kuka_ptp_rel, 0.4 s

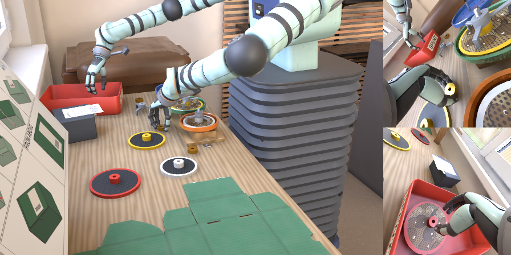R joints 58 48 -55 63 102 -53 -14, 618 -240 71, -1 0 -100, 72 69 -1, 36, tips 13 15 104, 20 63 105, 5 63 105. L joints 66 40 -87 96 59 -37 35, 448 24 14, -1 0 -100, -50 87 0, 26, tips 12 -20 104, 20 -59 105, 5 -58 106. Torso joints 261. Base. Camera 671 1127 529, -25 -87 -42, -96 29 -2

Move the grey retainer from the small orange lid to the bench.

L: PTP_REL {A1 -0.08, A2 -0.12, A3 0.02, A4 -0.10, A5 -0.10, A6 -0.01, A7 0.04}
L: GRIP(35.0)
L: SET_thumb({thumb_x 0.0, thumb_y 3.9, thumb_z 0.0})
L: SET_index({index_x -0.1, index_y -2.9, index_z 0.1})
L: SET_middle({middle_x 0.0, middle_y -4.2, middle_z 0.0})
